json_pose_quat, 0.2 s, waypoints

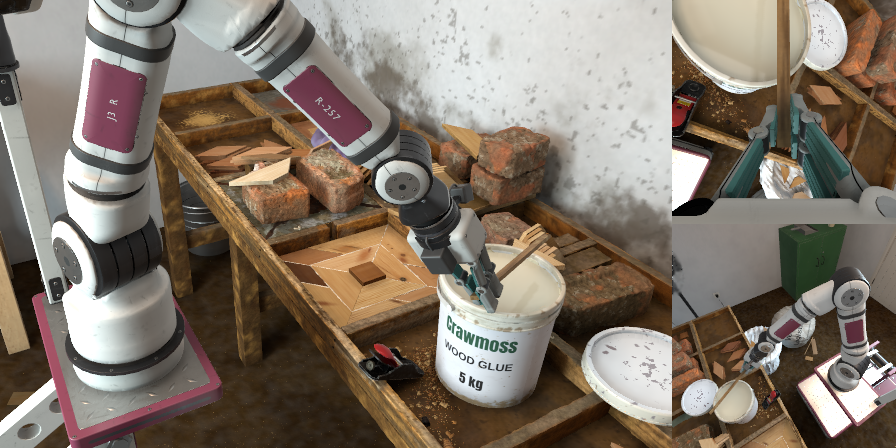R 722 -264 270, 52 -15 -84, 40 -83 40, 11. Camera 183 -789 818, 43 74 -52, 87 -49 1
{"arm": {"position": [0.722, -0.264, 0.270], "rotation": [0.148, 0.925, 0.253, 0.241], "gripper": 0.011}}

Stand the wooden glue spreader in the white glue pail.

{"arm": {"position": [0.724, -0.268, 0.309], "rotation": [0.234, 0.882, 0.361, 0.193], "gripper": 0.000}}
